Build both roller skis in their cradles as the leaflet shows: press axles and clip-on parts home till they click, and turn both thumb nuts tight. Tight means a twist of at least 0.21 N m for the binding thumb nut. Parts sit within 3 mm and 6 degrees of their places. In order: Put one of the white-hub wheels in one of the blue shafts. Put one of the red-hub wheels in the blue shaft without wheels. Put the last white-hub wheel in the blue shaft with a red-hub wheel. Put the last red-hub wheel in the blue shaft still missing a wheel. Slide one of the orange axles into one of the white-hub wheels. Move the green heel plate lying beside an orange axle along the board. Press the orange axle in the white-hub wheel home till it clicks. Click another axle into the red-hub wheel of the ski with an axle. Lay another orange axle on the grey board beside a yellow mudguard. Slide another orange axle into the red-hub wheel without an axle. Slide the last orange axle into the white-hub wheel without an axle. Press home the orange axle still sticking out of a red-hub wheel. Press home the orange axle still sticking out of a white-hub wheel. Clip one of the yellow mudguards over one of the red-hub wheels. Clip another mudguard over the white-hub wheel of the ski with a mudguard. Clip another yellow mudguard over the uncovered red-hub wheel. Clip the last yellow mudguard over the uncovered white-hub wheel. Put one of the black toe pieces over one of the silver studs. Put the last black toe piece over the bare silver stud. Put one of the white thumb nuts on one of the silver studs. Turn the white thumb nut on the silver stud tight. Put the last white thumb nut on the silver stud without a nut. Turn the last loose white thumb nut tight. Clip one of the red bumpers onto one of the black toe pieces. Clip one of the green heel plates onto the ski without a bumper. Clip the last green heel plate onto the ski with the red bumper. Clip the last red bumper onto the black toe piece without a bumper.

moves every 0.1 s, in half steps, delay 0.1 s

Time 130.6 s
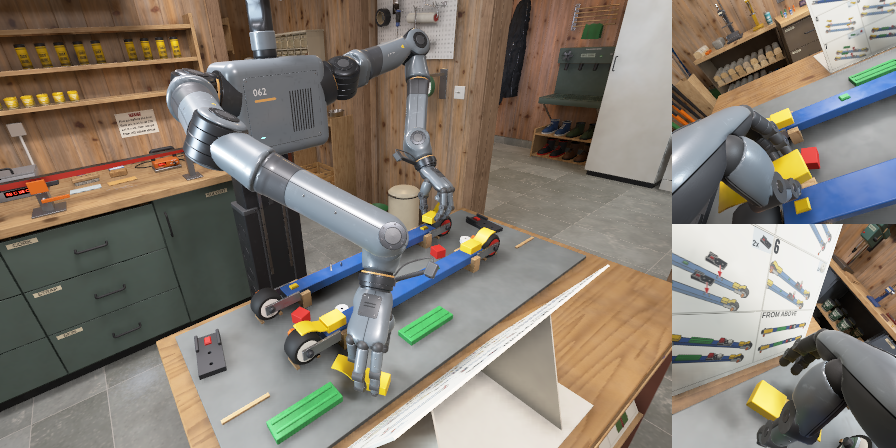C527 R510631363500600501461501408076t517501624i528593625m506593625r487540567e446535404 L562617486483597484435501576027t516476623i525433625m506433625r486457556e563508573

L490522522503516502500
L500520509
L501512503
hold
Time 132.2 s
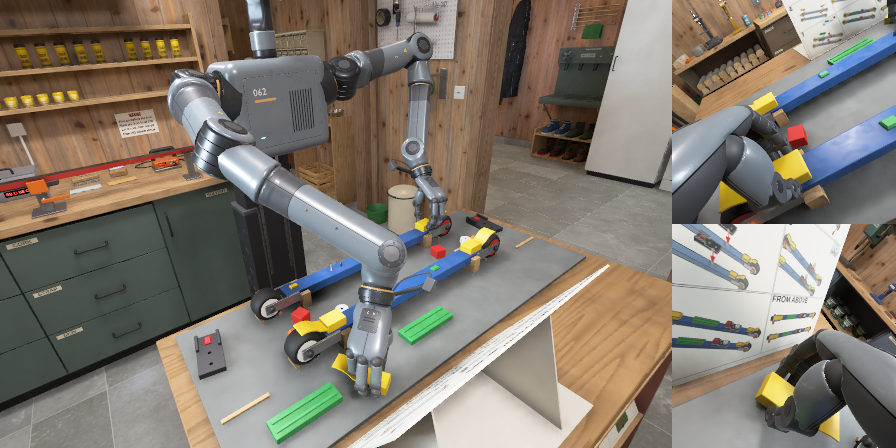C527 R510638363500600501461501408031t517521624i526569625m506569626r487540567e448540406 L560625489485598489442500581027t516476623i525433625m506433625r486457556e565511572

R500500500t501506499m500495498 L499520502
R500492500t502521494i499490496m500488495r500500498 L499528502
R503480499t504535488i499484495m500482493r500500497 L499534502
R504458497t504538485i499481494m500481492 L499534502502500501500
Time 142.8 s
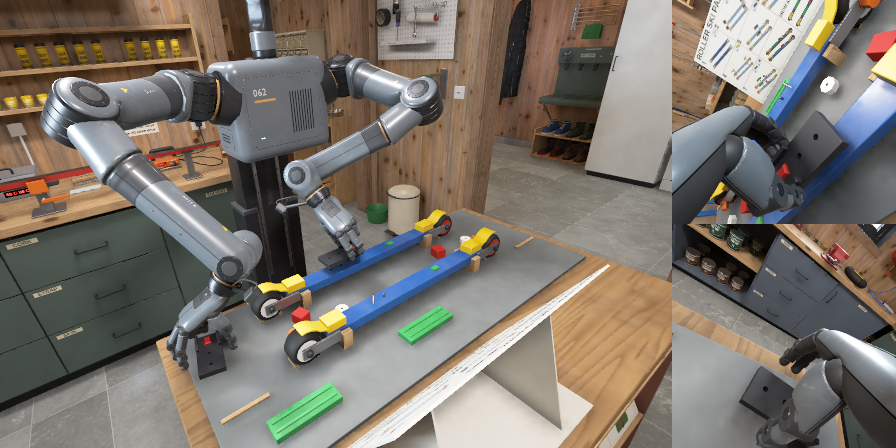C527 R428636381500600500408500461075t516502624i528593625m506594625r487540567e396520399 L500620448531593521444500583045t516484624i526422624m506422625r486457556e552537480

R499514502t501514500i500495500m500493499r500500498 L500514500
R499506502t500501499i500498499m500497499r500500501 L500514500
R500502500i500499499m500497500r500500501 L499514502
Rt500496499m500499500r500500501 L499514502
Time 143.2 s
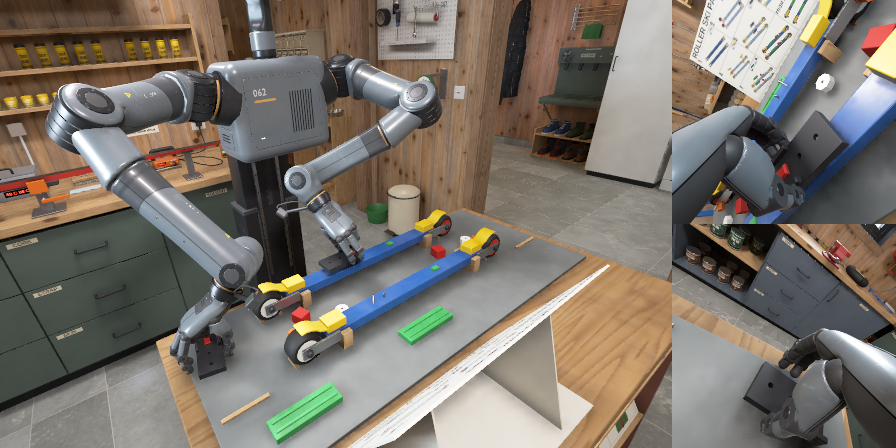C527 R428639381500600500408500461062t517510624i527589625m506587624r487540566e397523398 L500623448531593521444500583045t516484624i526422624m506422625r486457556e551539480

Rt500497500i500499500m500501501 L500516500
L500514500
L500510500
hold
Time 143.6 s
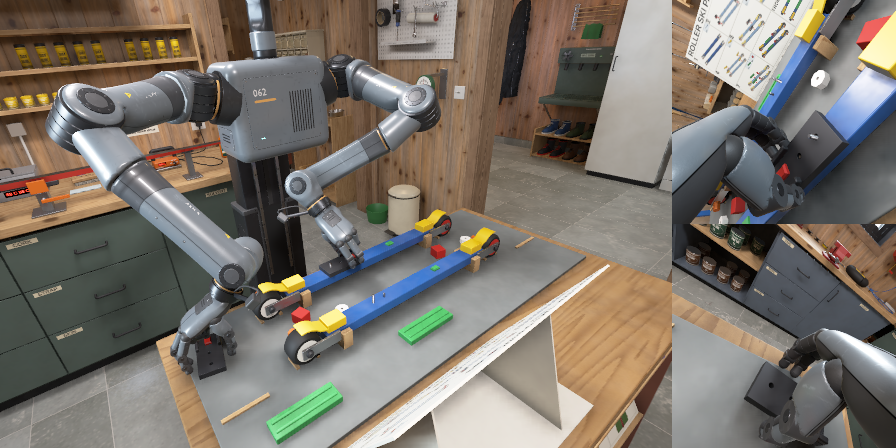C527 R428639381500600500408500461067t517505624i527589625m506589625r487540567e397523398 L500626448531593520444501583045t516484624i526422624m506422625r486457556e550540480

L500504500
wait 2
Rt500505500i499495500m500494500 L500502500t502480496i500509499m500511497
R501502498502498501500t500511500i499489500m500489500 L500498500t501500500i500500501m500501500
Rt500511500i499488500m500488500 L500490500t500501500i500499500m500499500e501490498
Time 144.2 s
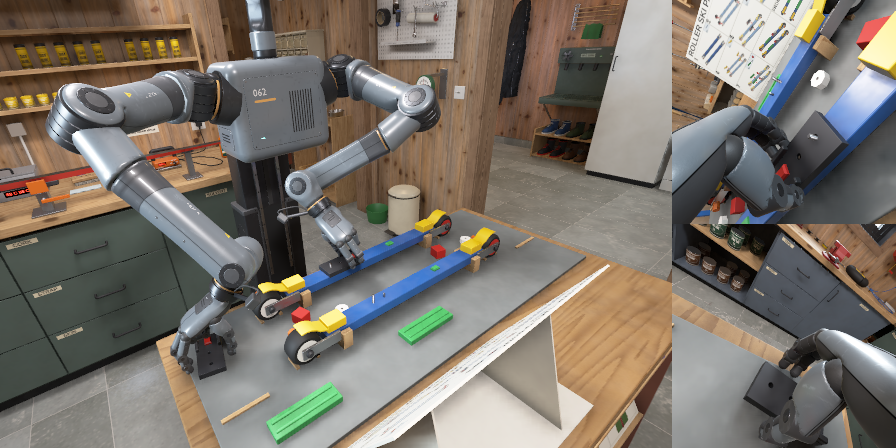C527 R428639381500600500408500461065t517506624i527588625m506588625r487540567e397523398 L500626448531593520444501583046t516484624i526422624m506422625r486457556e550541480

Rt500511500i499488500m500488500 L500482500t500501500i500498500m500499500e504482497
Rt500498500i500499500m500499500 L503472502500498500500t500501500m500498500
R499500502t501513498i500495499m500494498r500500499 L514466508499494502500t500501500i500497500m500497500
R499492502t503529494i499488498m500488496r500500497 L543472517498486503500t500509500i501492500m500491500r500502504
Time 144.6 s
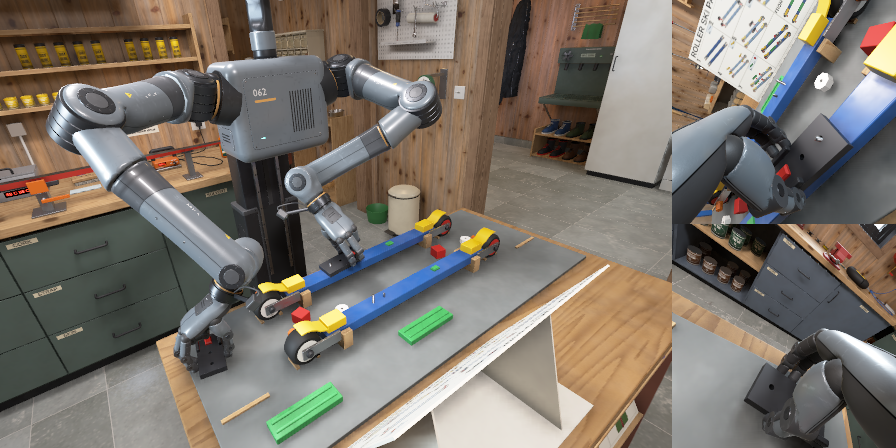C527 R428639381499600501408500460049t516512624i526577625m506578626r487540567e397523398 L500623448531593521443501582051t516487624i527420625m506420625r486457556e551538480

R500482500t504540489i499482496m500482494 L571484528496476507500t500512500i501487500m500487500r500503506
R503462499r500500497 L600492539493464508500t500510500i501490500m500491500r500502507e567476578
R502444501t504539488i498478495m500479493r500500497 L616494546491458509500t500505500i500496500m500497500r500501506e571468599
R504434505500502500500t504539488r500500497 L621496549489456508500t500501500i500501500r500500504e564466608
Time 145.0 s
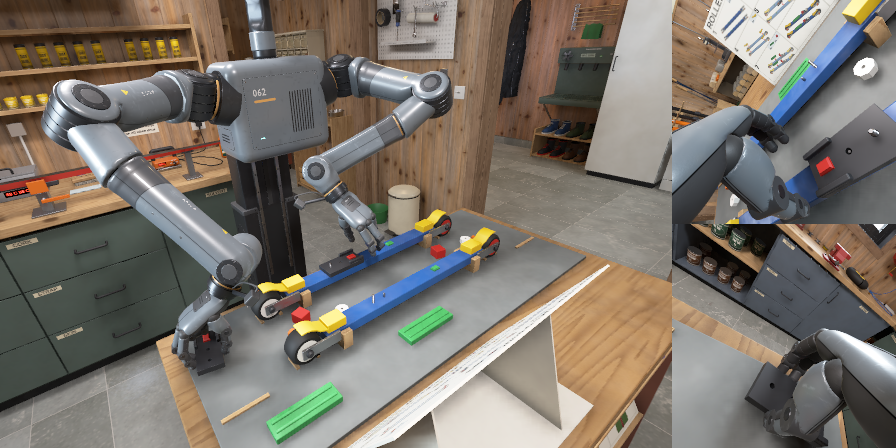C527 R428635381500600501408500460046t517515623i526578625m506578625r487540564e395520399 L514618453522595522430500571072t516497624i528408625m506408625r487460562e562534491

R510432506500506500500r500500497 L621498551487456507500r500500503e552468616
R534442512500516500500 L621502551487454507500e539468615
R565454520500528500500r500500497 L621504551488454505500e526468610
R594468529500540500500 L623508550486456504500e515472609
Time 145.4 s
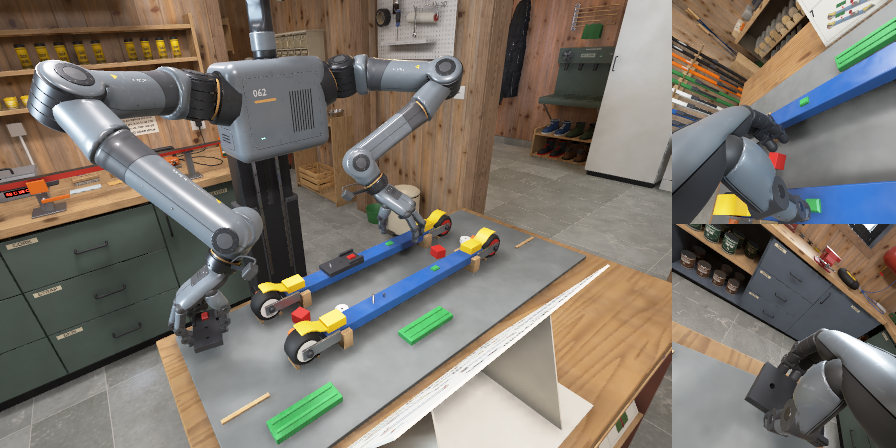C527 R431621382500600501406500465045t516515624i526577625m506578625r487540560e392514401 L539618463509598518410500545073t516498624i528409625m506409625r487460566e574526516

R613478535500548500500 L624512548486456504500t501499500e504476596
R619484541500552500500i498479495r500501498 L621516551487456502500e499480584
R619484541500554500500 L619516550487456499500e495482571
R616488542500554500500 L611518548487458499500e493490558
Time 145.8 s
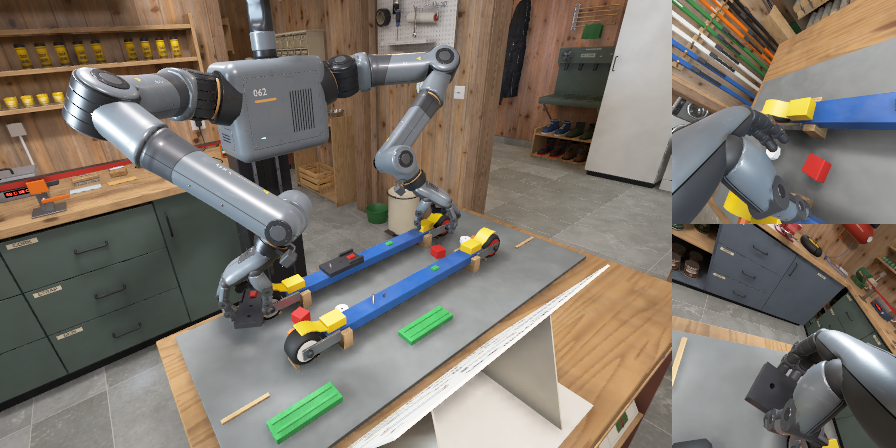C527 R453616389500600500400500498045t516515624i526577625m506578625r487540558e409518397 L566621474501599511401500513072t517498624i528409625m506409625r487460566e576521537

R619492541501554498500t504538489i498480496m500480494r500502499 L601518545488462498500e494492544
R619498541501554498500 L576516533490472497500e495498525
R619500541501552498500 L548518520495482497500e499504506
R619502541499552497500 L521516507
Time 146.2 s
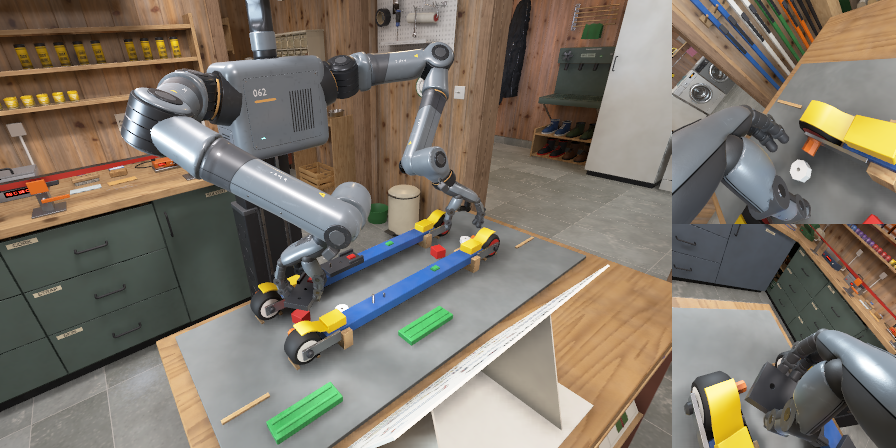C527 R479614398499600501407499538046t516515624i526577625m506578625r486542556e429526397 L586625482500600502401500486072t517497624i528409625m506409625r487460566e575519547

R617506540499552497500t505537489 L505516503500498500500
R612508537499550497500 L497510501
R601508533498546499500
R572512524498534499500
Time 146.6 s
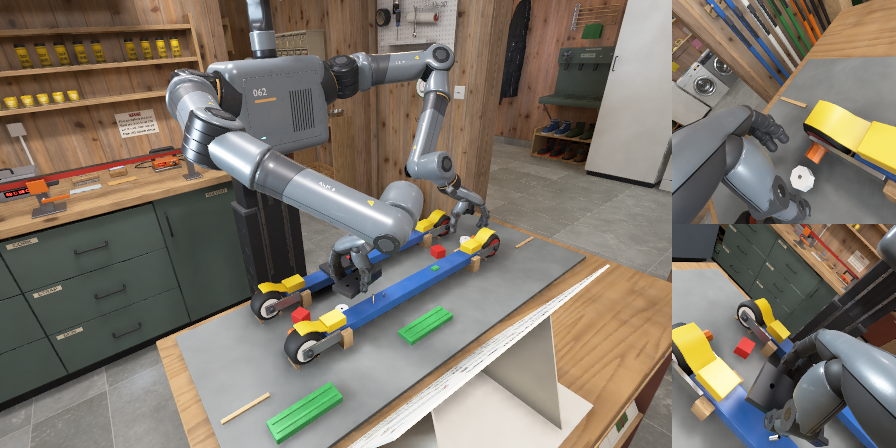C527 R504615406499600501428499570046t516515624i526577625m506577625r486543556e448535405 L589628483500600501402500482072t517497624i528409625m506409625r487460566e575520546

R544514515499520497500
R519516503499510497500
R503516499
R499512497
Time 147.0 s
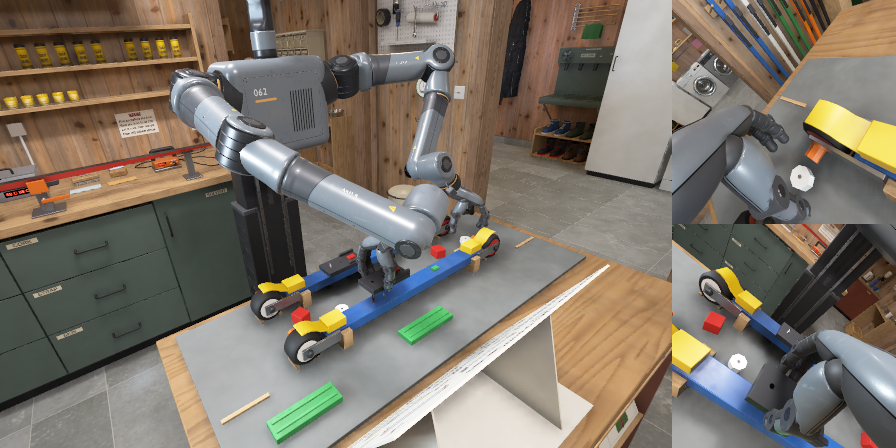C527 R516617410499600501442499582046t516515624i526577625m506577625r486543556e456541411 L589628483500600501402500482072t517497624i528409625m506409625r487460566e575520546

Rt504536490i498481496m500481494
R500500500
hold
hold
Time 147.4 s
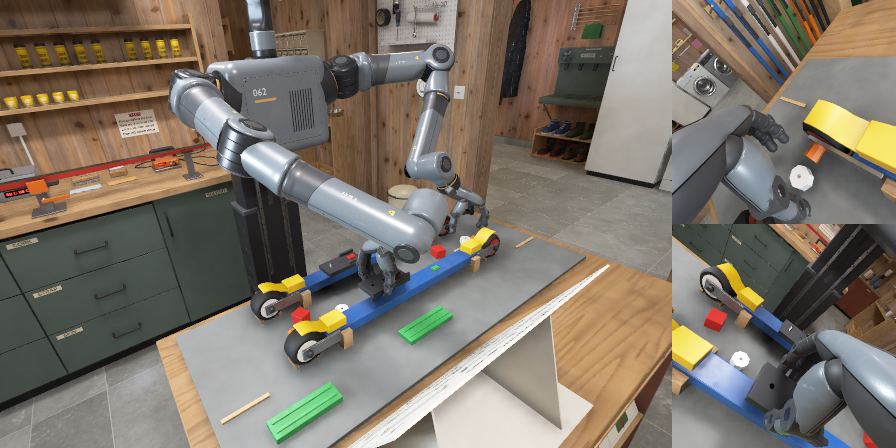C527 R516619410499600501442499582046t516515624i526577625m506577625r486543556e456541412 L589628483500600501402500482072t517497624i528409625m506409625r487460566e575520546

hold
R499506497502500497500 L501514503498498499500t500495500i499505500m500505500
R498512495503500495500 L503530504t500490500i499511500m500511500
R499514497504500497500 L501538503500498500500t500489500i499512500m500512500
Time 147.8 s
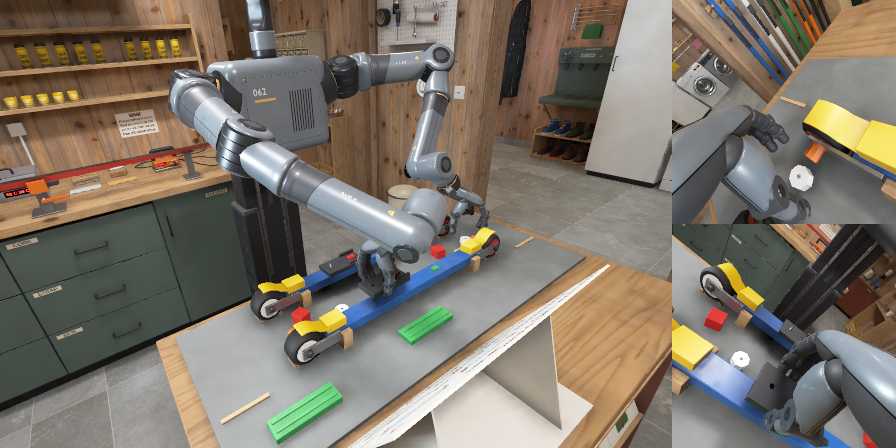C527 R516619410501600501442499582046t516515624i526577625m506577625r486543556e456542411 L589629483500600500402500481070t517497624i528410625m506410625r487460566e575521546

R500512500 L500536500t500494500i500505500m500502500
R500512500 L500528500t500491499i500504500m500504499r500500499
R498514499 L499520502t500501500m500503500r500500501
R499514502 L499510502t500497500i500503500
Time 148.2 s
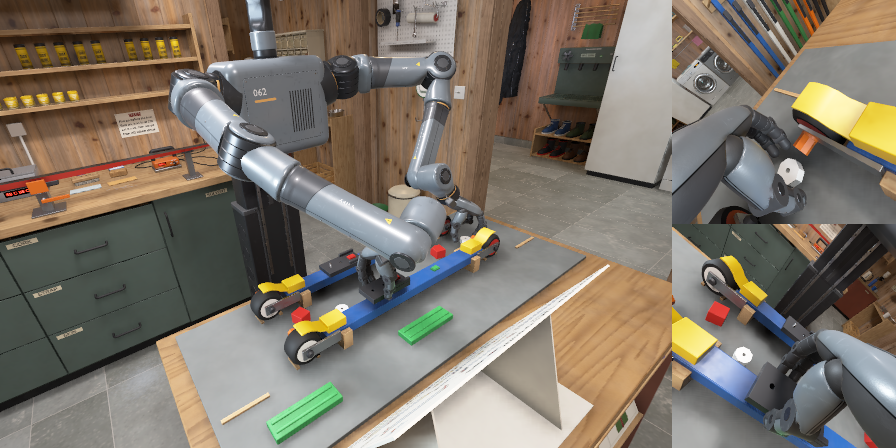C527 R516622409502600503442499582046t516515624i526577625m506577625r486543556e456544412 L590636483500600501402500481051t517486624i527420625m506418625r487460566e576526543

R500514500 Lt500489499i499507499m500506499r500500499
R500516500 Lt500498500i500501500m500501500r500501500
R500516500 Lr500501500
R500514500 Lr500500501
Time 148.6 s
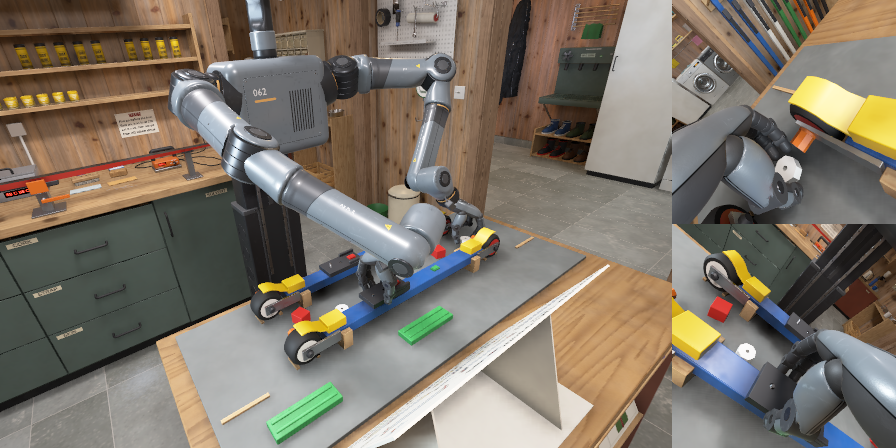C527 R516626409502600503442499582046t516515624i526577625m506577625r486543556e457546414 L589638483500600500402500481037t517479623i526426624m506425624r487460566e576526542

R500510500
hold
hold
hold
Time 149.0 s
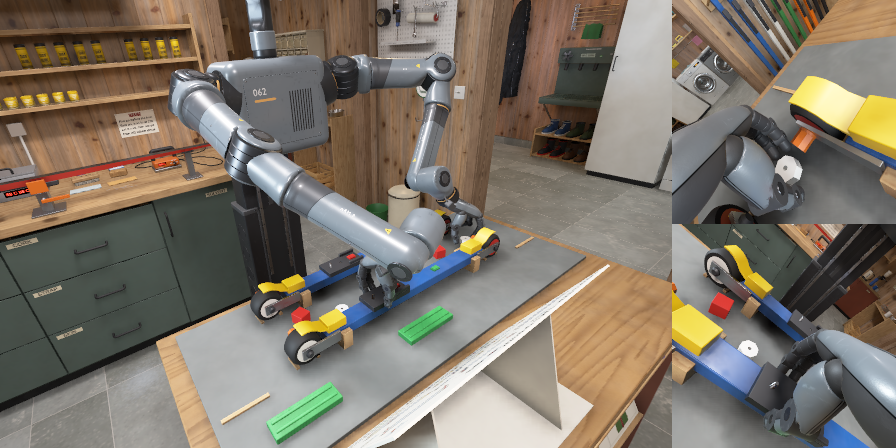C527 R516627410502600503442499582046t516515624i526577625m506577625r486543556e458547415 L589638484500600500402501481043t517483624i526423625m506423625r487460567e576526542

Rt504528493i499485497m500486496 L501502498t500496500i500503500m500503500
R500498500t501510499i500495499m500495499 L499504497t500491500i499509500m500509500
R498490499t500499500i500501500m500501500 Lt500487500i499512500m500512500
R498480499t500499500 L500500500500502500500t500488500i499512500m500512500
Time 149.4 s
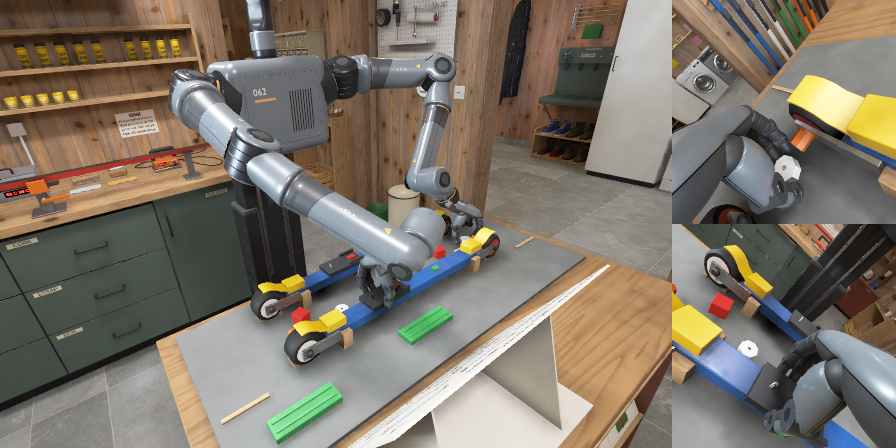C527 R516627410502600503442499582047t516514624i526578624m506578625r486543556e458547415 L589638483500600500402500481033t517478624i526428625m506428625r487460567e576527542

R493468501500504500500t500499500i500502500m500502500 Lt500496499i500503499m500502499
R479462500500508500500t500499500i500502500m500502500 L499498502t501483494i499507497m500507496r500500498
R448466499500522500500t500494500i501506500m500505500r500499502 L497490501t503469488i499513495m500513493r500500497
R417472497500536500500t501491500i501510500m500510500r500499505 L498478499t504464484i499518494m500517492
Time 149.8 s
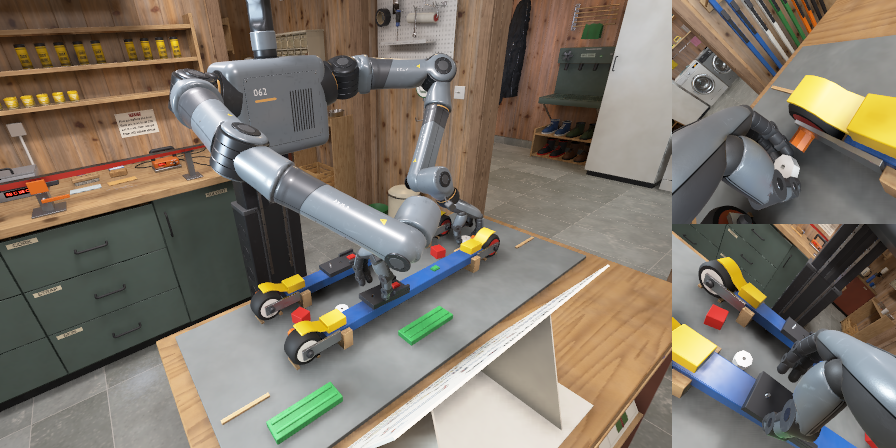C527 R513621410502600502446499584052t516512624i527580625m506580625r486543556e453543410 L590638483500600500402500481023t517473623i525433624m506433624r487460566e576527542

R387474497502550501500t501493500i501508500m500507500r500499505e351466436 L498462499t504466486r500500497e499474511
R372472500503556502500i500503500r500499505 L494450494i498519494m500519493r500500497
R364474502503560502500r500499505 L480450482
R364478502503560499500t500501500r500499505 L463458464500502500500t505466485r500500497
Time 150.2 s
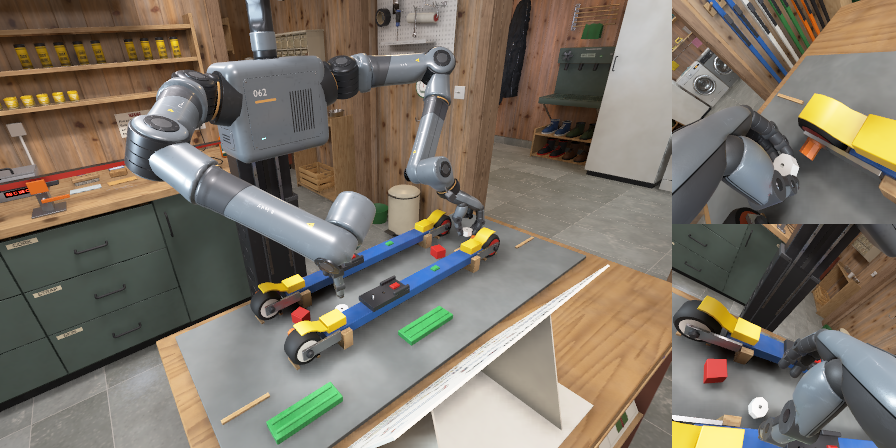C527 R489615409502600501480499598067t517505624i527588625m506588625r487541562e423535398 L589630482500600500402500481021t516471623i525434624m506433624r487460562e576522544

R364484502503560499500t500501500 L441466438500506500500
R368488500503560502500 L421472420500508500500
R366492499503560502500 L412476408500508500500m500518491r500499497e505512412
R366496499503560502500 L406476405500508500500e499516399
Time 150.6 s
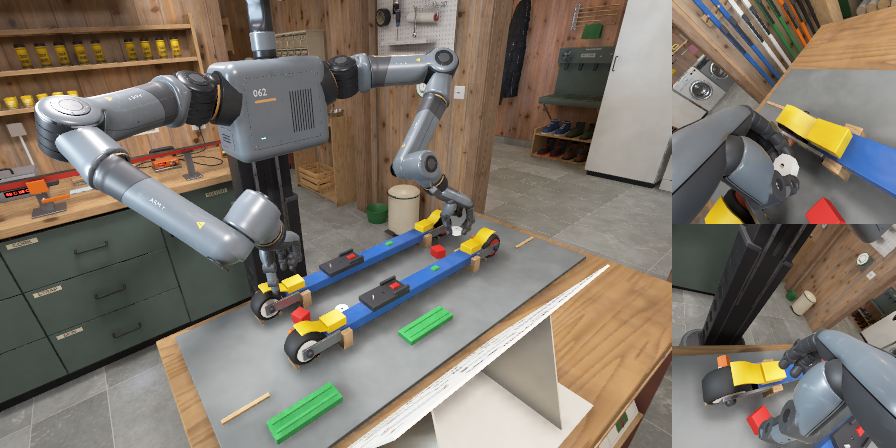C527 R461611410502600501524499597066t517505624i527588625m506588625r487541566e387526402 L575623469501600500401500486021t516471623i525434624m506433625r487460560e576523537

R370500499502556501500 L406476405500508500500e490518394
R383502501502552501500 L407480407500508500500e482518396
R412502502502540501500 L410484407500510500500t506466485m500518492r500499499
R444502501502524501500 L410486407502510501500
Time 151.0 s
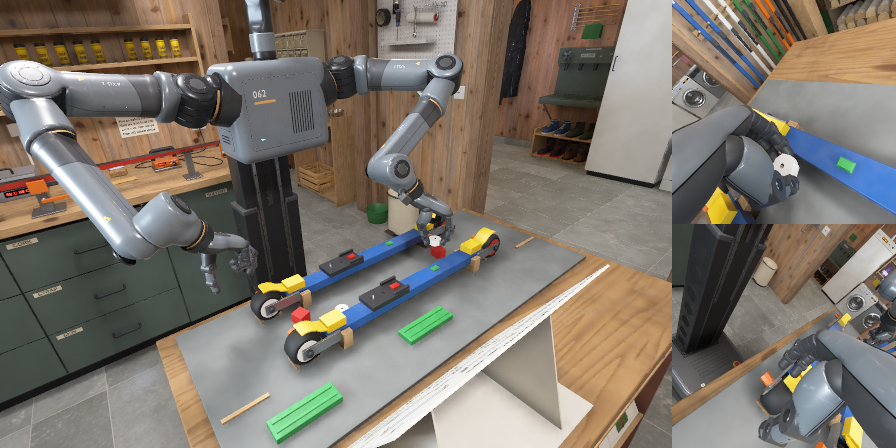C527 R434611410502600501561498579066t517505624i527588625m506588625r487541566e363513419 L554618449501600500400501492021t516471623i525434624m506433624r487459557e574526515

R473502499500512500500 L409488404502508501500
L409492404499508502500e446518404
R499500497 L408494406497508501500e437518408
L407496407498508499500e429516413
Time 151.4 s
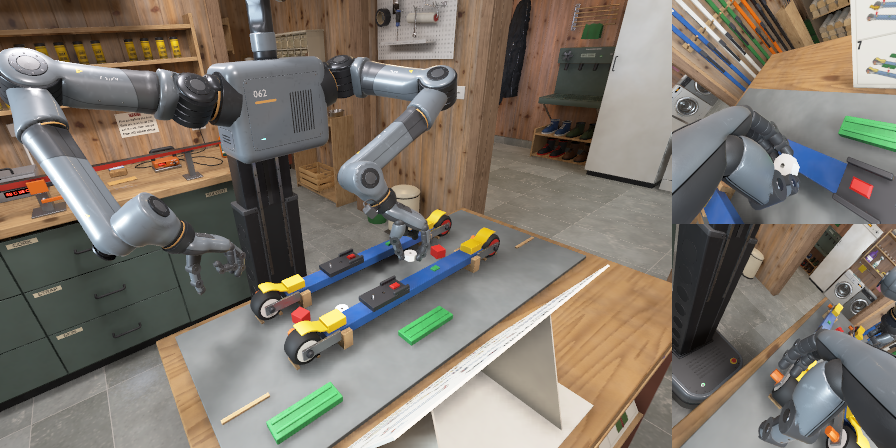C527 R429611410502600501567498574066t517505624i527588625m506588625r487541566e359508425 L535615428501600500400501498021t517471623i525434624m506434624r487458557e565531494

L410498411500508500500
L418496418499508502500
L438502438499506502500
L464508462498504499500
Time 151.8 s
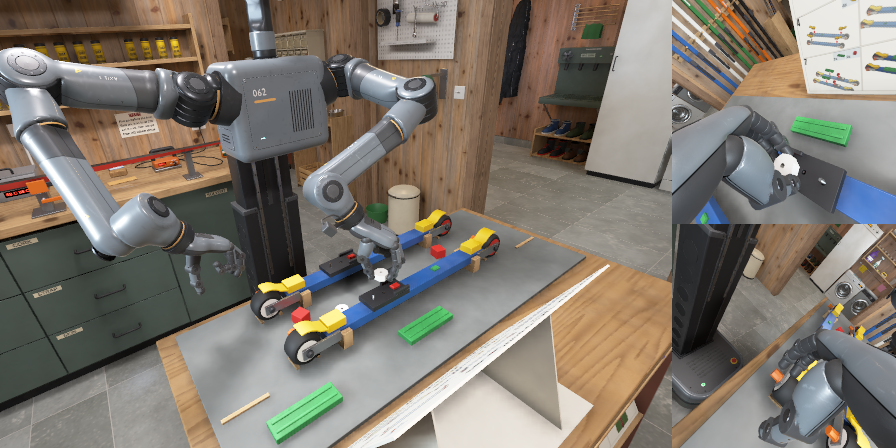C527 R429611410502600501567498574066t517505624i527588625m506588625r487541566e360508425 L516615410501600501400501503021t517471623i525434624m506434624r487458557e548536477

L486512483
L497514496497502501500
L502510501
hold
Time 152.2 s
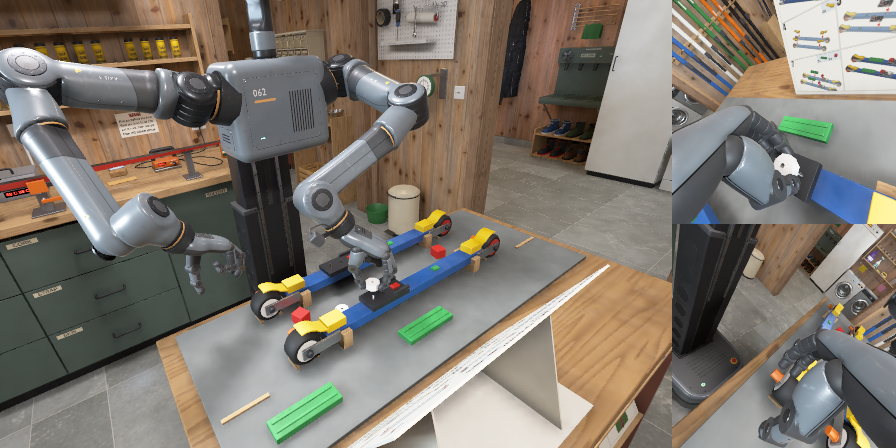C527 R429611410502600501567498574066t517505624i527588625m506588625r487541566e360508425 L513618407501600500400501505021t517471623i525434624m506434624r487458557e542538473

hold
hold
L498508499
L498514499
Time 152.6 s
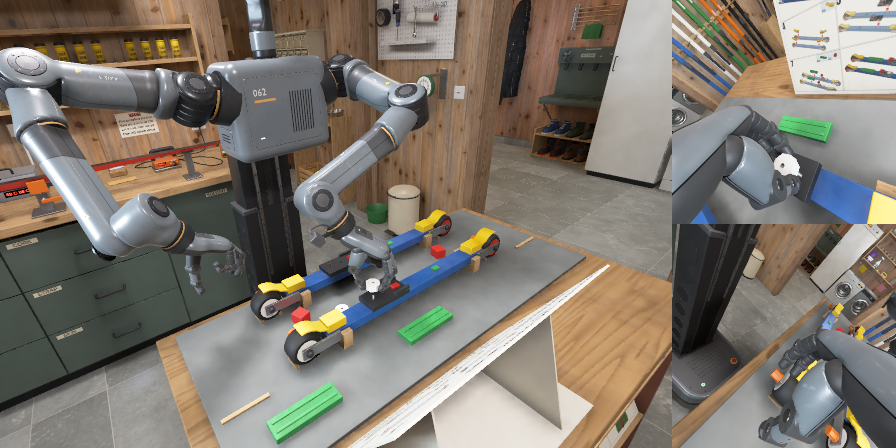C527 R429611410502600501567498574066t517505624i527588625m506588625r487541566e360508425 L513618407501600499400501505021t517471623i525434624m506434624r487458557e542538473

L498514499501498498500
L500512500e491500495
L500512500500500500500
L498510499
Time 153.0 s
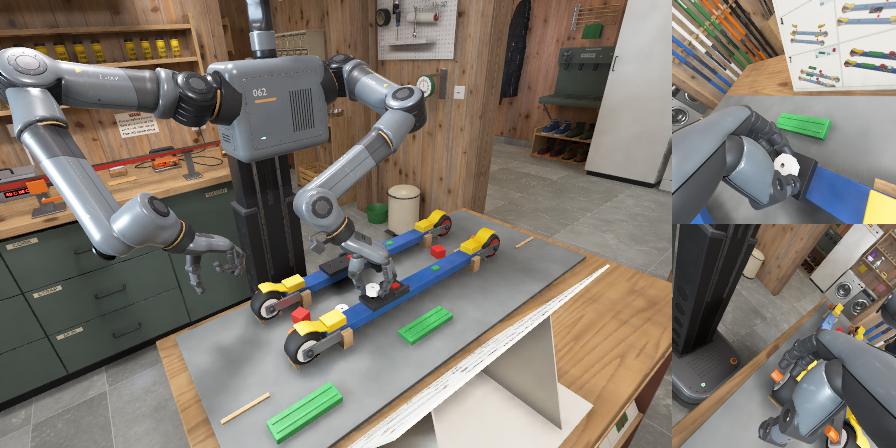C527 R429611410502600501567498574066t517505624i527588625m506588625r487541566e360508425 L512621407502600500400502504021t517471623i525434624m506434624r487458557e540540473

L499510502
L499508502500508500500
L499506502500544500500t504466486r500499500
L499504502500586500500e552462526
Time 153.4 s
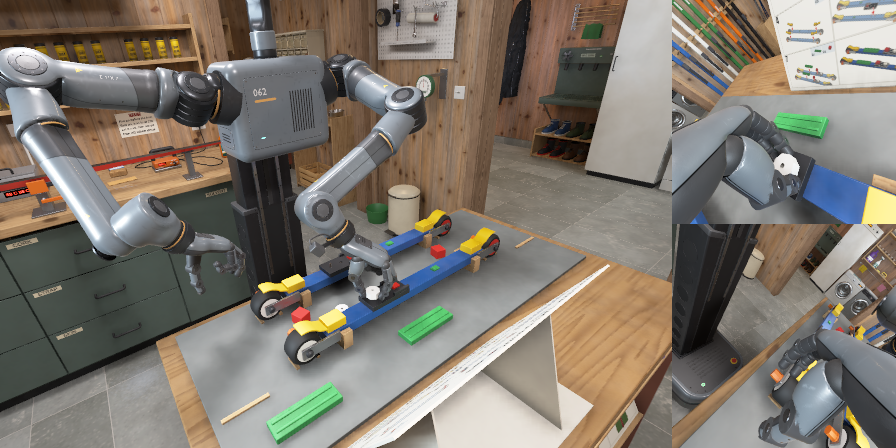C527 R429611410502600501567498574066t517505624i527588625m506588625r487541566e360508425 L512623407502600500401502510021t518471623i525433625m506434624r487458557e540540473

L499504502499606502500
L499504502501612503500e560450540
L499504502502612501500
L499504502500612500500e551456549
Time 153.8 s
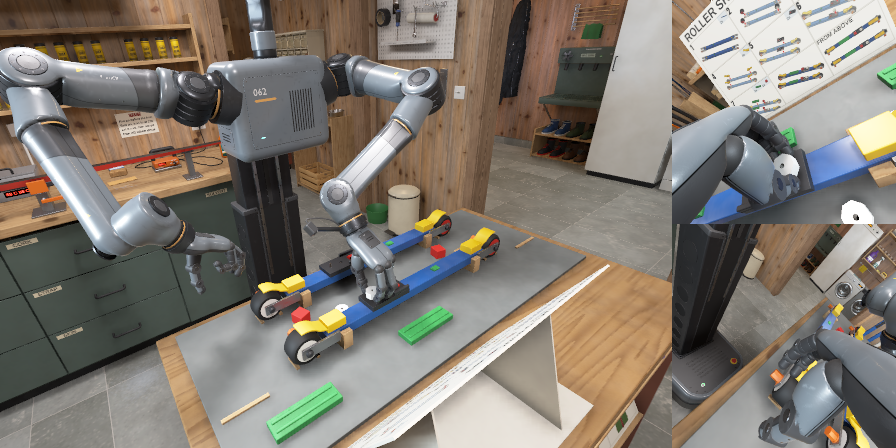C527 R429611410502600501567498574066t517505624i527588625m506588625r487541566e360508425 L512623407501600500435501576021t517471623i525434624m506434624r486457557e552531479

L501504503500612500500
L501504503502612501500e526462531
L501504503502612501500
L501504503502612501500
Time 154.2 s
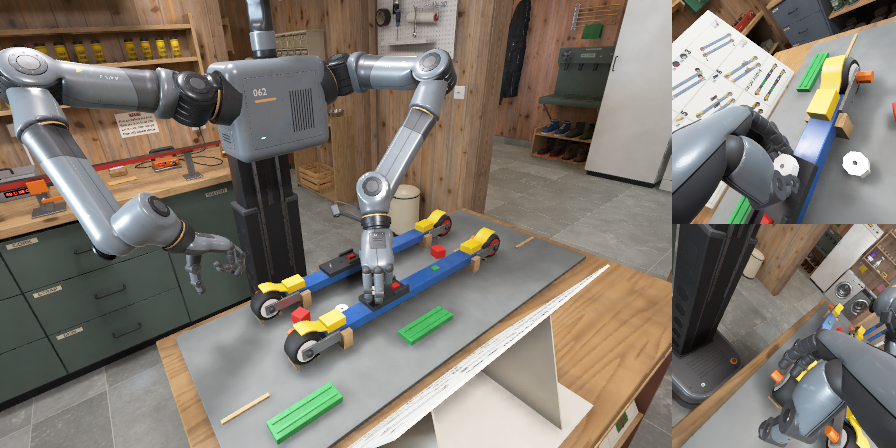C527 R429611410502600501567498574066t517505624i527588625m506588625r487541566e360508425 L513623407501600500511500599021t517472623i525434624m506434624r486457557e560522487

L501504503501612503500
L502504501501612503500e460482457
L502504501500612500500
L501502498500612500500e454536454
